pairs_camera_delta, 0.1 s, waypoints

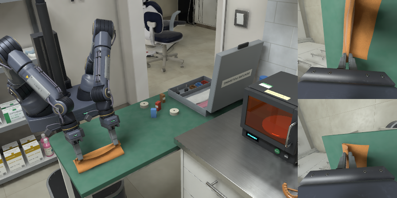R -291 241 1151, 24 95 20, -49 -6 87, 8. L -152 191 1225, 24 95 20, -49 -6 87, 8. Base. Camera 804, -6 -87 -48

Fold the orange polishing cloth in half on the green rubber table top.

R: position x=-3 y=+1 z=+6 rotation rx=-1.0 ry=+0.2 rz=-0.3 grip=-1 | L: position x=-3 y=+1 z=+6 rotation rx=-0.8 ry=+0.5 rz=-0.8 grip=-1 | base forward=+0 left=-1 turn_left=+0.0
